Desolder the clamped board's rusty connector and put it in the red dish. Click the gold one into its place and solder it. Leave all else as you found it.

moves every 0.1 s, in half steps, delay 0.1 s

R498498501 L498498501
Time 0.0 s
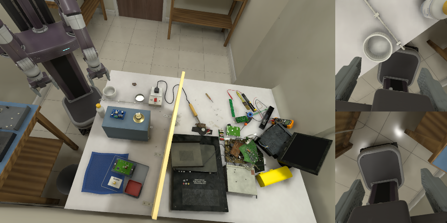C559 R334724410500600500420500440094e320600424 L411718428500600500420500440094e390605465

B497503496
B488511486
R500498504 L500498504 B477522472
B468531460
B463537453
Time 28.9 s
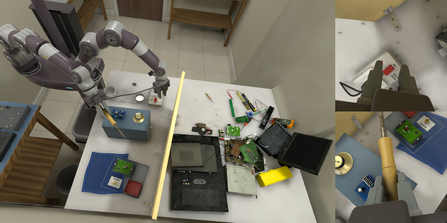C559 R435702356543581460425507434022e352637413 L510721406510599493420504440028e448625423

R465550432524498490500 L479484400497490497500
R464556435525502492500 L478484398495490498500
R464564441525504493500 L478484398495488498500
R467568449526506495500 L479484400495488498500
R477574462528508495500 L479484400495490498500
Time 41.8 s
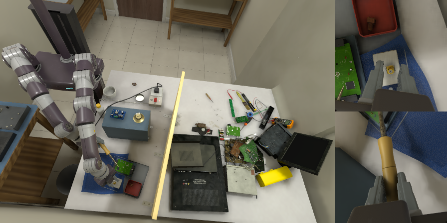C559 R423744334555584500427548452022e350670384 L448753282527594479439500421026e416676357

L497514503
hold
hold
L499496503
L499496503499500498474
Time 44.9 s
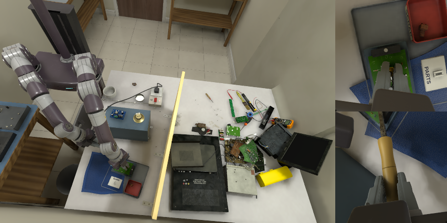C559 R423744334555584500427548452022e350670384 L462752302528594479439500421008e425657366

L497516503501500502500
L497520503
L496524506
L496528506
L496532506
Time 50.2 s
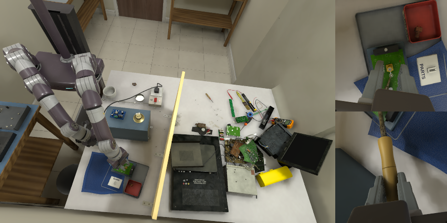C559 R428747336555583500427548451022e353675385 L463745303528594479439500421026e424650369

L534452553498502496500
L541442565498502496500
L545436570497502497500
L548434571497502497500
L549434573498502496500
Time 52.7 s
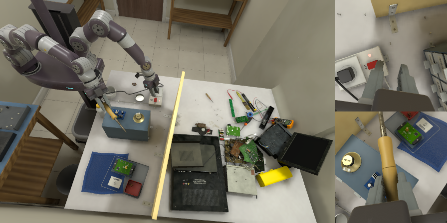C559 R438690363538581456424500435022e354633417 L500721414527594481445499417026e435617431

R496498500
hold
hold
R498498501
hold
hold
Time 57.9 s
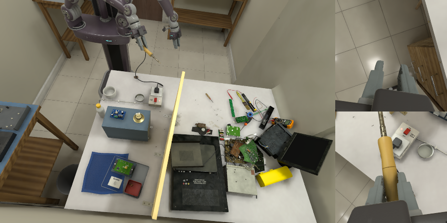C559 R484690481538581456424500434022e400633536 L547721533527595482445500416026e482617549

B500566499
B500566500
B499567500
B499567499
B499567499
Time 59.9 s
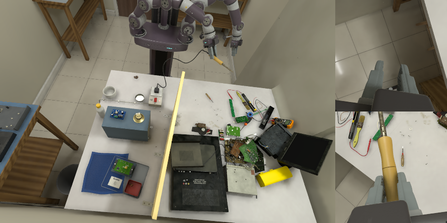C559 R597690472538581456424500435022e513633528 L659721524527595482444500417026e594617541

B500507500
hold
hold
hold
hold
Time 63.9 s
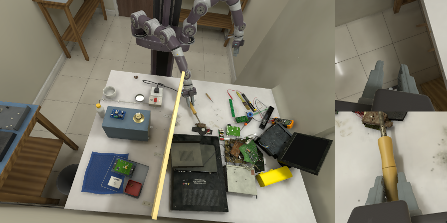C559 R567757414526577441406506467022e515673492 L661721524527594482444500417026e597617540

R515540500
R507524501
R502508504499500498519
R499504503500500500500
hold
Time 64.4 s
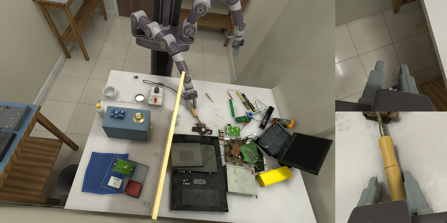C559 R569762414527576441406507467041e516681492 L661721524527594482444500417026e597617540

hold
R496500502500500500505
R494480501
R487456499502500499460
R470432502504502498460
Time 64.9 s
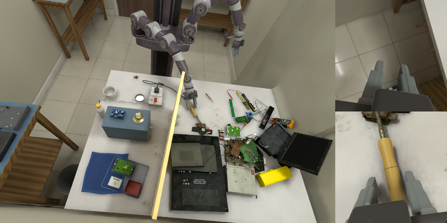C559 R568758413527577441406507467045e515676492 L661721524527595482444500417026e597617540

R449430507510506498460
R424456515518512497486
R403484522526516495500
R393496524527518497500
R389496526526518500500
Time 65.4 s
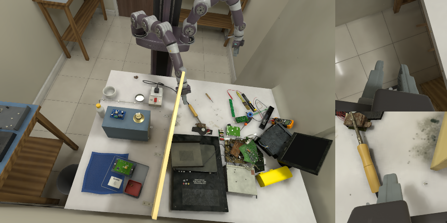C559 R547749416523585452403515479000e504655489 L661721524527595482444500417026e597617540

R391492525521518504500
R389488526518518507500
R389484526514518512500
R389480526511518515500
R393480524509518516500
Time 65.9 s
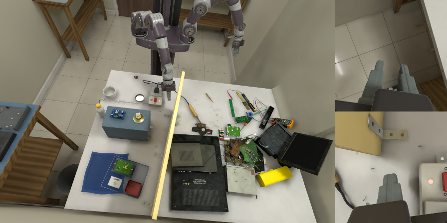C559 R518745422510592462400509497000e492643489 L661721524527595482444500417026e597617540

R398480522508518514500
R421486519507514512500
R445490515504510509500
R471494508
hold
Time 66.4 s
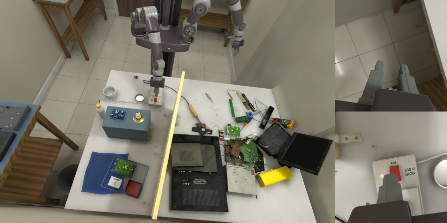C559 R500742426498594465400501508000e485637491 L661721524527595482444500417026e597617540

R498498501501500502500
hold
hold
R499522503
R499544503
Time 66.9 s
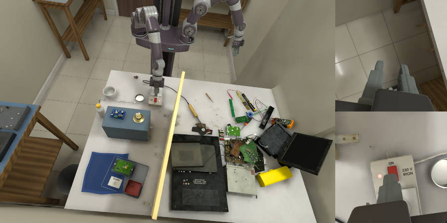C559 R500744426497594466400500508000e486638490 L661721524527594482444500417026e597617540

R499550503
R497542503
R498534501500500500500
R497528503
R497518499
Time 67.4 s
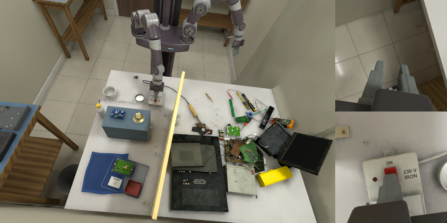C559 R500754426497594466400500508000e487645486 L661721524527594481444500417026e597617540

R497512499
R497494499
R500470500502500499540
R508434503497496499540
R518416516496490500540
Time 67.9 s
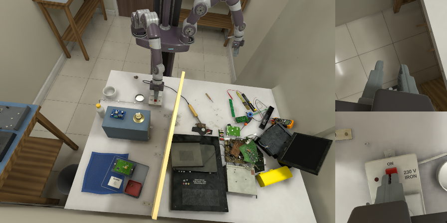C559 R501747426498594466400500507033e486640489 L661721523527595482444500417026e597617540

R538428527493480499540
R553452538493470499540
R561466541492466497518
R561468541490466498500
R562468543490468498500
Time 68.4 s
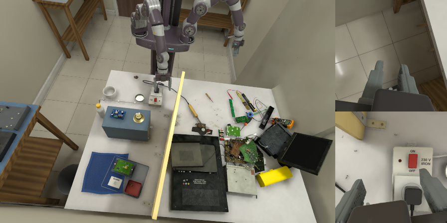C559 R514734435509591459402501481090e489629500 L661721524527595482444500417026e597617540

R563470545490468498500
R560472544490468498500
R556474539492470497500
R542480532495478498500
R528486520497484499500
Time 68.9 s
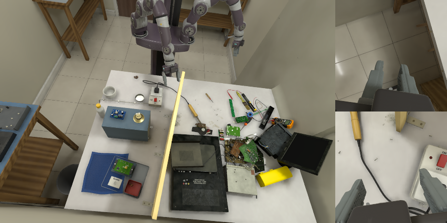C559 R530727446522587456410500456090e492623509 L661721524527595482444500417026e597617540

R514494512497492499500
hold
hold
hold
hold
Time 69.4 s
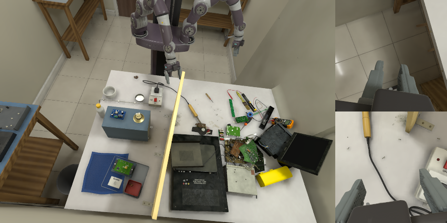C559 R532726447523587456412500453090e493623510 L661721524527594482444500417026e597617540

hold
hold
hold
hold
hold
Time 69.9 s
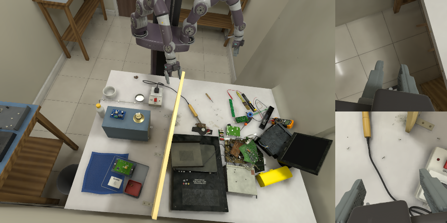C559 R532726447523587456412500453090e493623509 L661721524527594482444500417026e597617540

done
